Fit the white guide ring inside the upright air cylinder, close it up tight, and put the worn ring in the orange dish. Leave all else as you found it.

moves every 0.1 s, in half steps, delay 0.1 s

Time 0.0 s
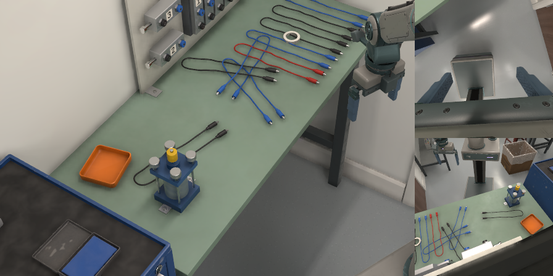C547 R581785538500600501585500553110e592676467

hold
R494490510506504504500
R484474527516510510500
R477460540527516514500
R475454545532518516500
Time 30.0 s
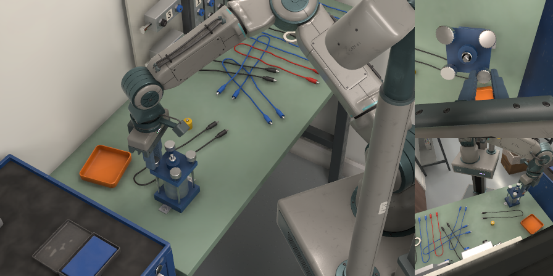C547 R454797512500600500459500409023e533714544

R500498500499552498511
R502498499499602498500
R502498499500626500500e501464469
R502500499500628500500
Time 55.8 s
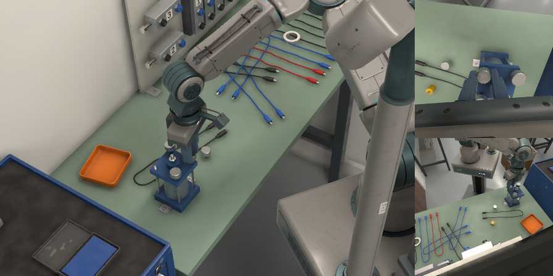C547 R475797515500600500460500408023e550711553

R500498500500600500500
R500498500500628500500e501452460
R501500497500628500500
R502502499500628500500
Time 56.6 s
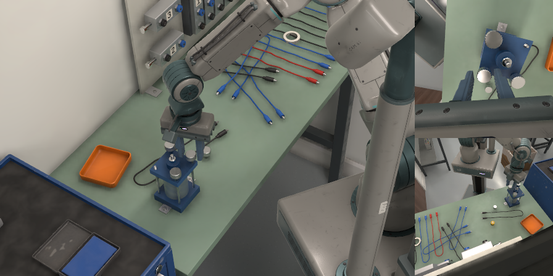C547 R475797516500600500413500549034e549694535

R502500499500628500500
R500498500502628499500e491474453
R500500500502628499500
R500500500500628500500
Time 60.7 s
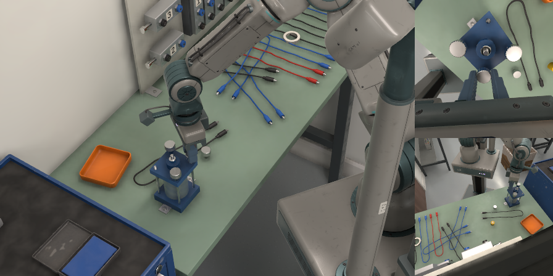C547 R475797515500600501445499584023e548691530

R503500501498372501500
R503500501497372499500
R503500501499372498500
R501500502500372500500e505546553
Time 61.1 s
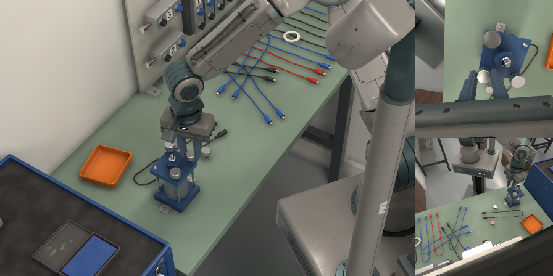C547 R475797515500600500402500520023e550697538

R501500502500372500500
R501500502500372500500
R500500500500372500500
R500500500500398500500e499542536
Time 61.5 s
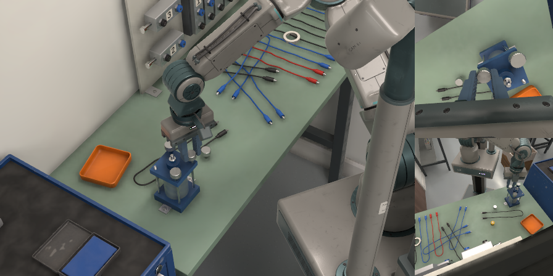C547 R475797515500600500431500428023e550708550

R500500500500446500500
hold
hold
R500500500499550498511
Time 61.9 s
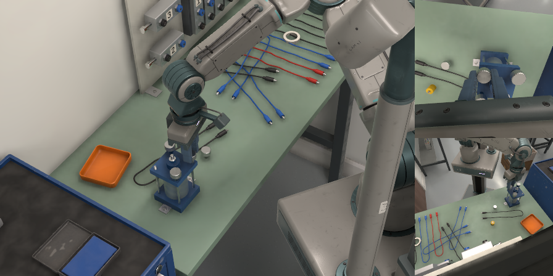C547 R475797515500600500460500409023e550711553

R500500500499600498500
R500500500502626499500
R502500499502628499500e498454454
R500500500500628500500
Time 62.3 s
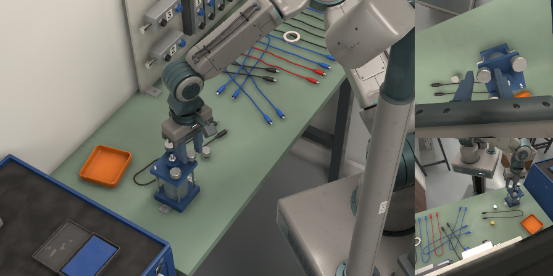C547 R475797516500600500412500452034e550702545

R500500500500628500500
R500498500502628499500
R502500499502628499500e492462451
R500500500500628500500
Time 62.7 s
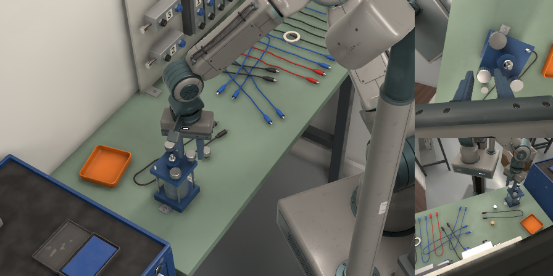C547 R475797515500600500408500539034e549694535

R500500500500628500500
R500498500502628499500
R500498500502628499500
R500500500500628500500e491482458
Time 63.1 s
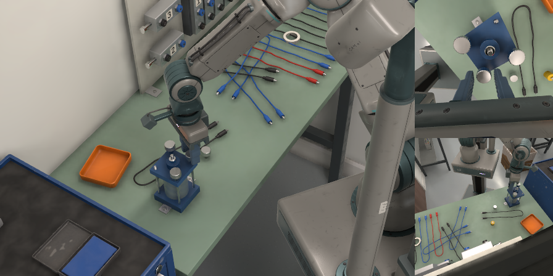C547 R475797515500600500473500596034e547688524

R500500500500628500500
R502500499500628500500
R500498500502628499500
R502500499500628500500
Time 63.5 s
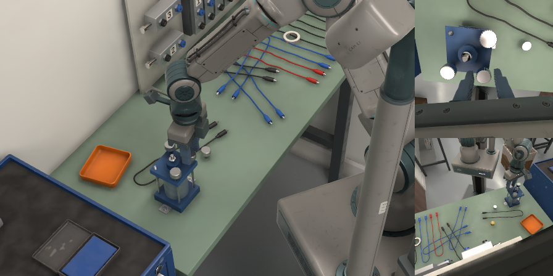C547 R475797515500600500558500581034e545685515

R500500500500628500500
R501500502500628500500e491492471
R500500500502628499500
R500500500502628499500
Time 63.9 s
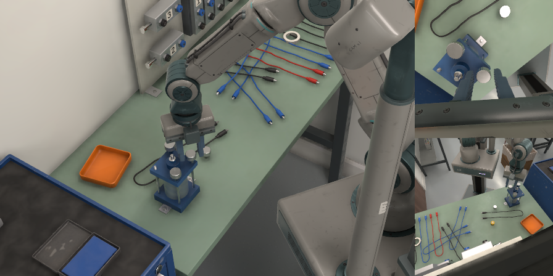C547 R475797515500600500600500505034e543683509

R502500499500628500500
R500500500500628500500
R501500502500628500500
R500500500502628499500
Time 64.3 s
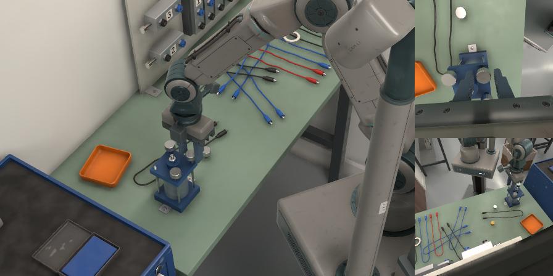C547 R476797515500600500574500433034e542682504

R500500500502620499500e494500478
R500500500500578500500
R501500502500532500500
hold
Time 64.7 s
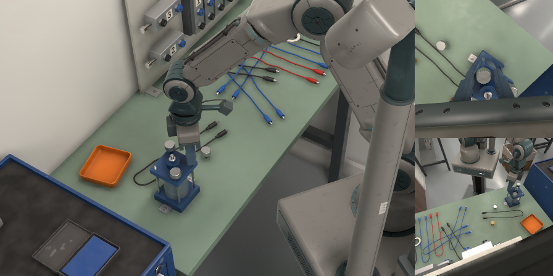C547 R475797516500600500504500400034e541682499

hold
hold
R500498500500450500466
R500498500500400500500
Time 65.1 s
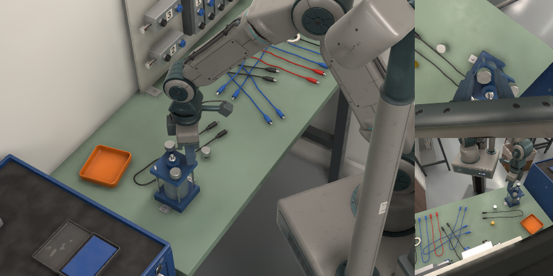C547 R475797516500600500505500400033e541682500

R500500500498374501500
R500500500498372501500
R500500500498372501500
R500500500498372501500
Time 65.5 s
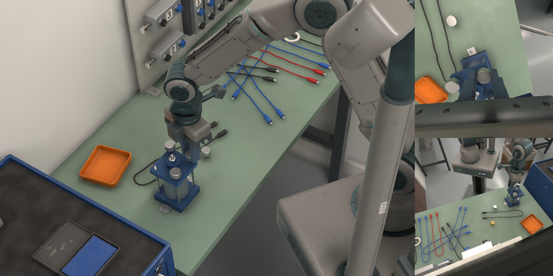C547 R475797516500600500579500439023e542682505

R502498499498372501500
R502498499498370501500e512508539
R502498499498372501500
R502498499498372501500
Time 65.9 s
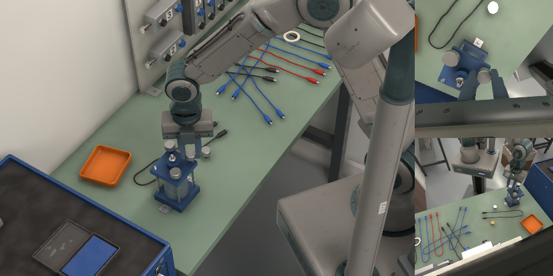C547 R475797516500600500597500525023e544684512

R502498499500372500500
R502498499500372500500
R502498499500372500500e509516547
R502498499500372500500
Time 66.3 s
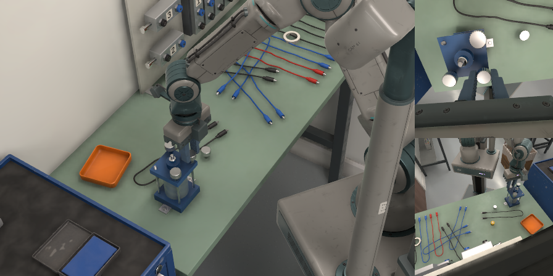C547 R475797516500600500542500591023e546686519

R502498499497372499500
R502498499499372498500
R503498501500372500500
R503498501498372501500e512532554
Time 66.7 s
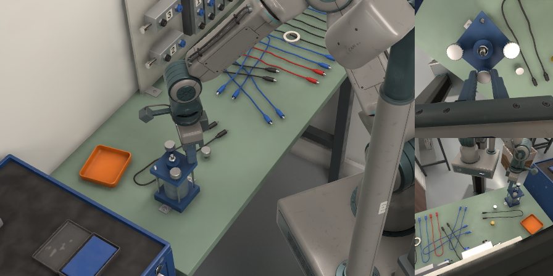C547 R475797515500600501455499589023e548690529

R503498501498372501500
R503498501497372499500
R503498501500372500500
R503498501500372500500e506544555
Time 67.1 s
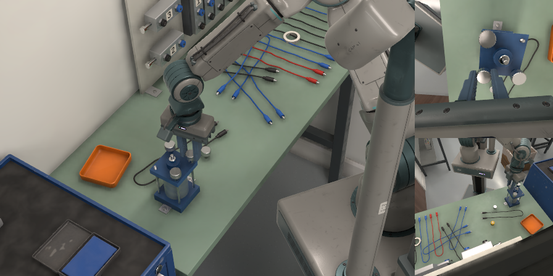C547 R475797515500600500402500520023e550697539

R501498502500372500500
R501498502499372498500
R500498500500372500500
R500498500500380500500e502548541
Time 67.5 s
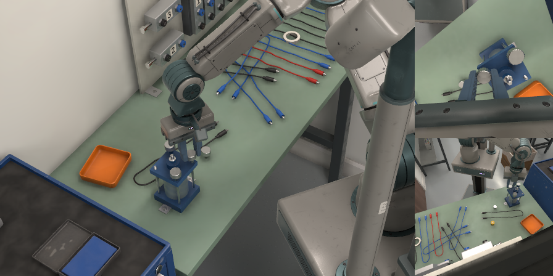C547 R475797515500600500423500436023e550707549

R500498500500420500500
hold
hold
hold
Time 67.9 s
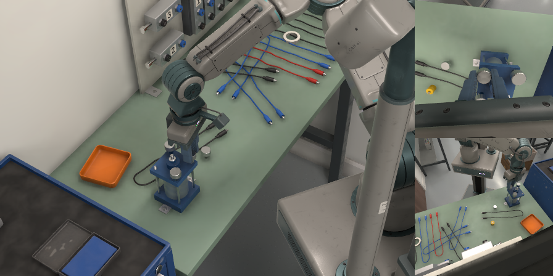C547 R475797515500600500460500409023e550711553

hold
R500498500500546500511
R500498500500590500500
R500498500500614500500
R500500500500616500500e499458461
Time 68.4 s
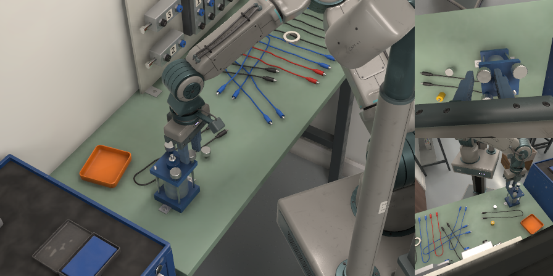C547 R475796515500600500427500431034e550705548

R500500500502616499500
R502500499502616499500
R502498499500616500500e495462456
R501498502500616500500
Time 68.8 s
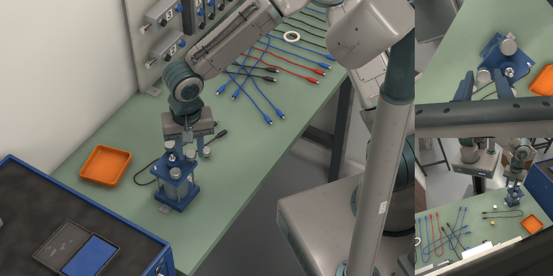C547 R475797515500600500400500505034e550697539

R500500500500616500500
R499500498500616500500
R502500499500616500500e493476457
R501498502500616500500
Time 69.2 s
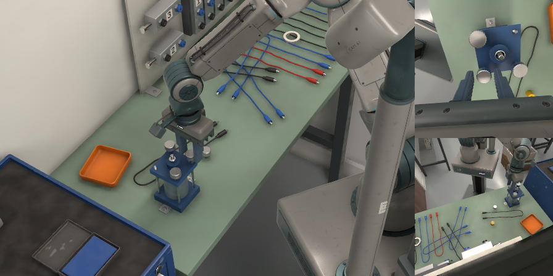C547 R475797515500600500435500576034e548691530

R500500500499616498500
R500500500501616497500
R500500500502616499500
R500498500502616499500
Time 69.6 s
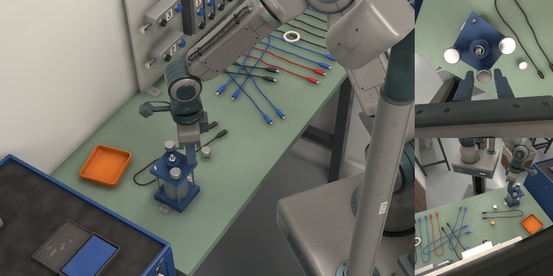C547 R475797516500600500511500599034e546686520

R502498499500616500500e494488468
R500500500500616500500
R501500502500616500500
R500500500500608500500
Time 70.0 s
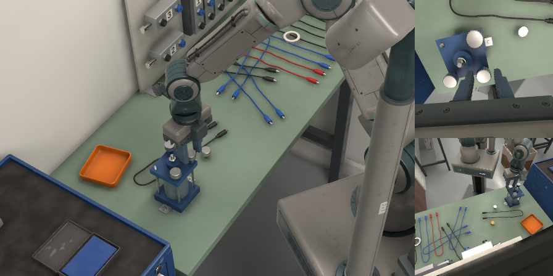C547 R475796516500600500580500560034e545684513

R500500500500570500500
R500500500502528499500
hold
R500500500500500500500
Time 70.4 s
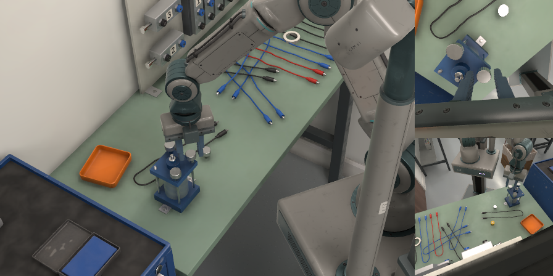C547 R475796516500600500597500523034e544683510

hold
hold
R502500499500454500466
R502500499500410500500
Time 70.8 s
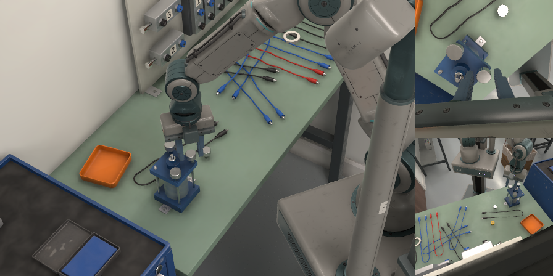C547 R475796515500600500597500524033e544684511

R501500502498386501500e510510540
R501500502498384501500
R500500500498384501500
R500500500500384500500
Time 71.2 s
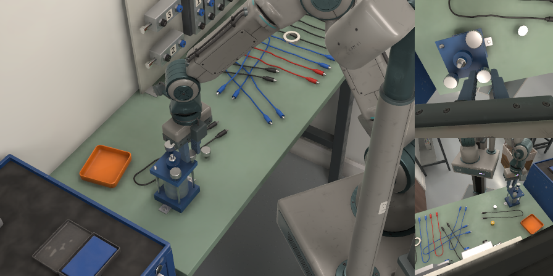C547 R475796515500600500552500586023e546686519

R500500500498384501500e512518543
R500500500498382501500
R500500500498384501500
R500500500498384501500
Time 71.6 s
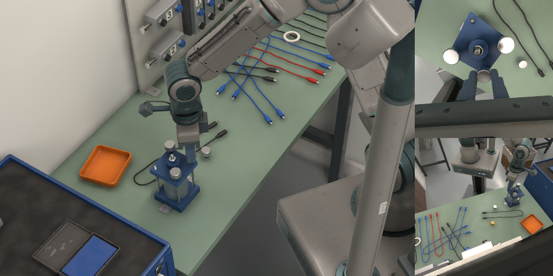C547 R475796515500600500473500596023e548689527

R500500500498384501500e509528551
R500500500498384501500
R502500499498384501500
R502500499498384501500
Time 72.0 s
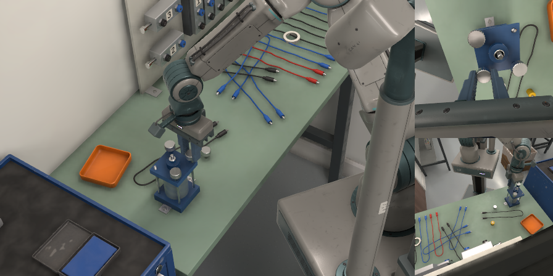C547 R475796516500600501412500547023e549695536

R500498500498384501500e506542550
R500498500499384498500
R502498499500384500500
R502496499500384500500
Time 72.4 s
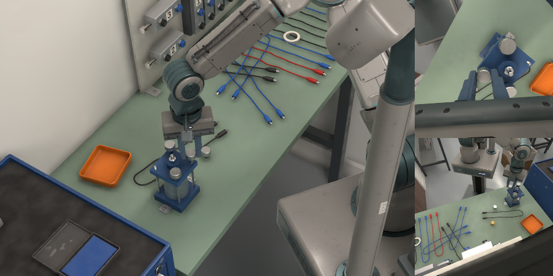C547 R475796516500600500405500468023e550703546

R502496499500384500500e505546542
R502496499500392500500
R500498500498430501500
R500500500500470500500
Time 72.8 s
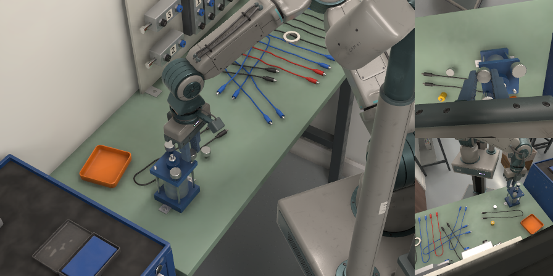C547 R475796516500600500454500411023e551711553

R500500500500494500500
R500500500
hold
R504488500500512500500
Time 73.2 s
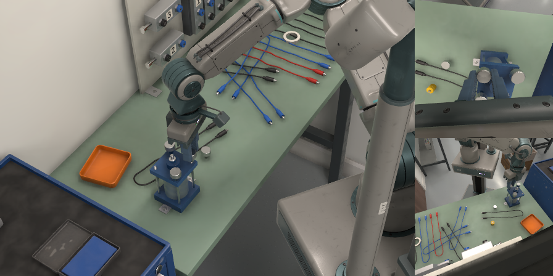C547 R475796516500600500460500408023e551711553

R511468504500530500500
R529464510500556500500
R555482518500580500500
R573514523500600500500e561448475
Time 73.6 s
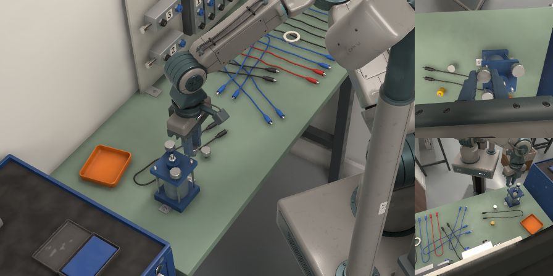C547 R478791516500600500442500418023e555706550

R576542524499612498500
R565566520499618498500
R552578517501620497500
R541586512502620499500
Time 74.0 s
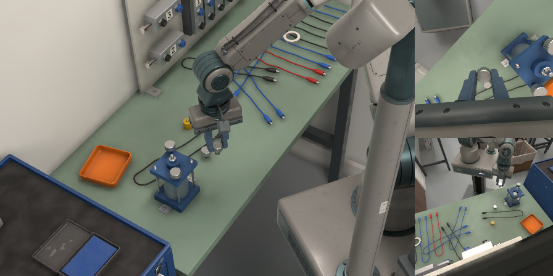C547 R493800522500600500400500490023e564694543

R531592510502620499500e457494479
R520590506500606500500e446510488
R511582504500582500500
R505562502500552500500
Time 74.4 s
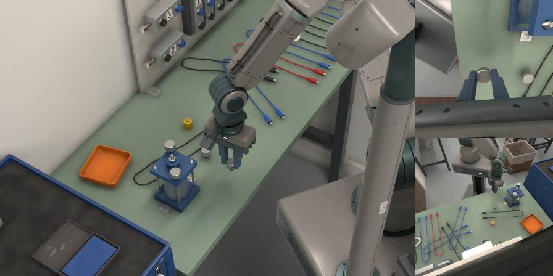C547 R499819523500600500422500563023e554695539

R502540499
R500520500500506500500
R500508500
hold
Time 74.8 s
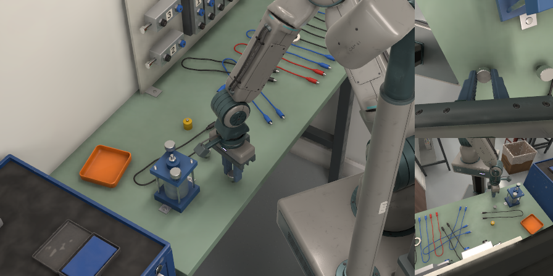C547 R499826523500600500433500574023e550697540

hold
R500500500
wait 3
R500500500500500500516
hold
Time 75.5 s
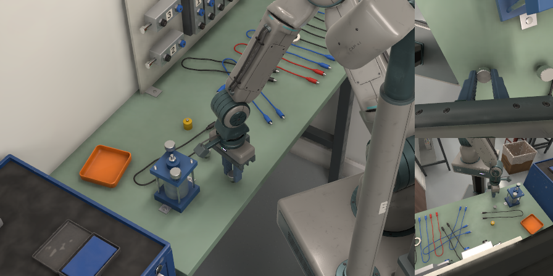C547 R499826523500600500433500574035e550697540

hold
hold
R500490500500506500500
R500468500500518500500
R496440500500542500500
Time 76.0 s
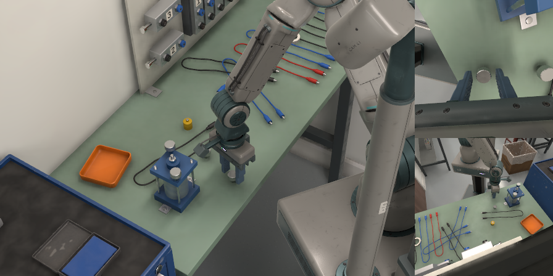C547 R499825523500600500435500576039e551696538

R487416502502578499500
R477406502502606499500
R469404499500616500500
R465408501500618500500
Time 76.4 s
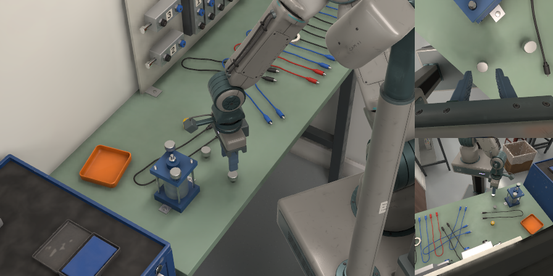C547 R496808524500600501487499599039e557685525

R462412500500618500500e509468440
R461416501499618498500
R459420502499618498500
R454422502500620500500
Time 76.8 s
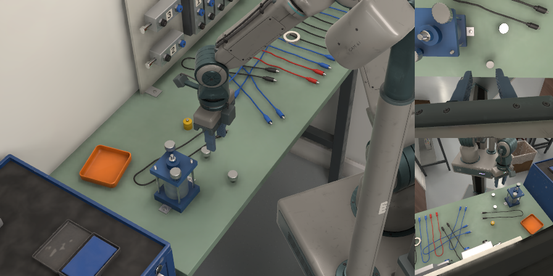C547 R488790524500600500565500576039e558679514

R452424501500620500500
R447428501500618500500
R439436502502616499500
R435454502502610499500
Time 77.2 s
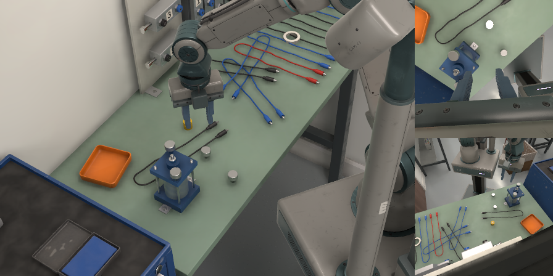C547 R478775524500600500600500503039e554678508

R439484502500598500500e456520510
R448520503500592500500
R461556503500598500500
R471582500502608499500
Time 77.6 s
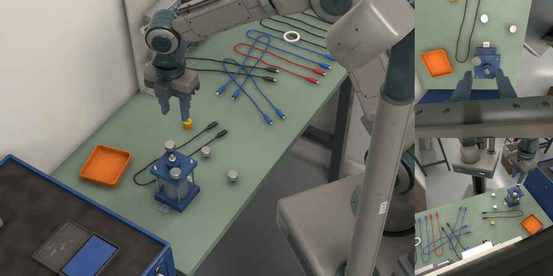C547 R466774524500600500579500438039e545682509

R484598499502614499500
R491596500502602499500
R498580501501568502500
R500554500501532502500
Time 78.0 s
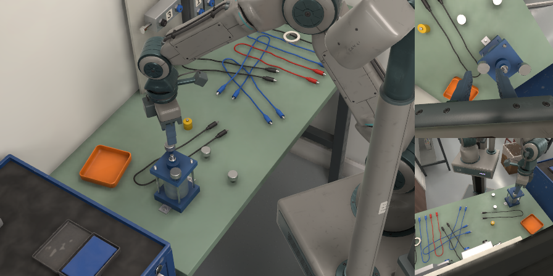C547 R463792524501600500518500402039e535688508

R503526501501510502500
hold
R500500500500500500500
hold
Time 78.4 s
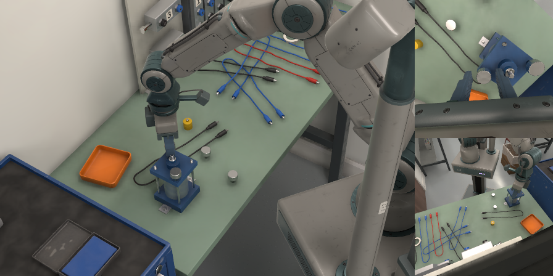C547 R463797524500600500510500400039e533689508

R500500500500496500461
R500500500500460500500
R500498500500412500500
R500498500498380501500
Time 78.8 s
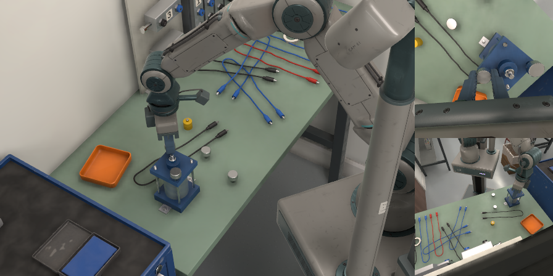C547 R463798524500600500527500404023e534689510

R500498500498372501500
R500498500498372501500
R502498499498372501500
R502498499498372501500e514512544
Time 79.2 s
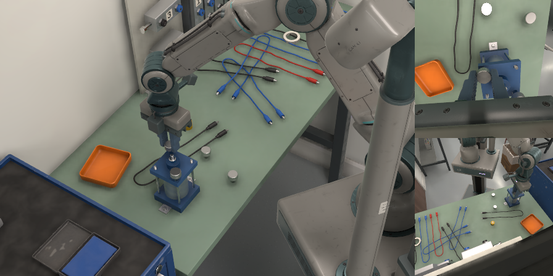C547 R463798524500600500592500460023e536690517

R502498499498372501500
R502498499498372501500
R502498499498372501500
R502498499498372501500e511522546
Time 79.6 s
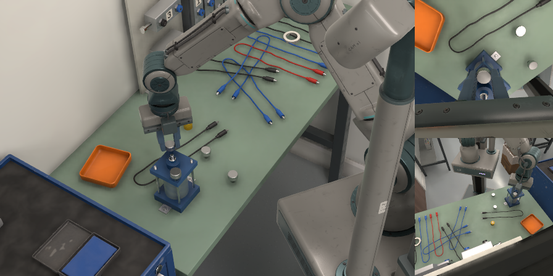C547 R463798524500600500588500547023e538693525

R502498499498372501500
R502498499498372501500
R502498499498372501500e511528546
R502498499498372501500
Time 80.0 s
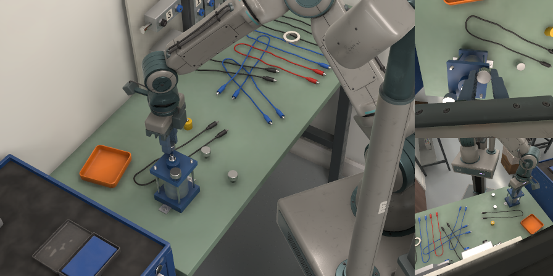C547 R463798524500600501519500598023e540698534

R502498499498372501500
R502498499498372501500e509538547
R502498499498372501500
R502498499497372499500
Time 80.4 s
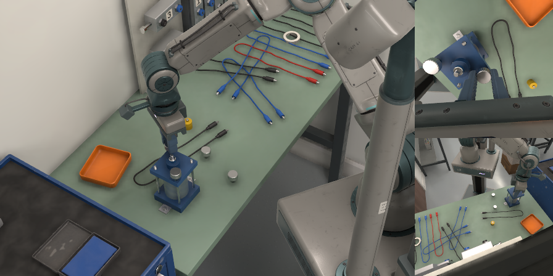C547 R463798524500600501435499576023e542705543

R502496499497372499500e505542539
R502496499498372501500
R500496500498372501500
R500496500500370500500e501544535
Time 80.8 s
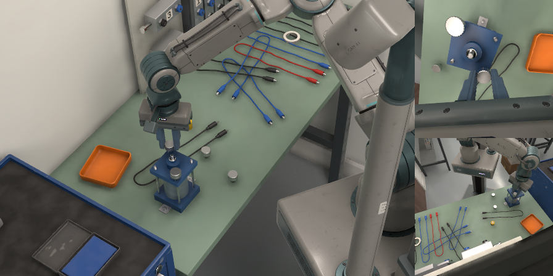C547 R463798524500600500400500497023e543713550

R500496500500370500500
R500496500498372501500
R500496500498376501500e500542524
R500496500498412501500
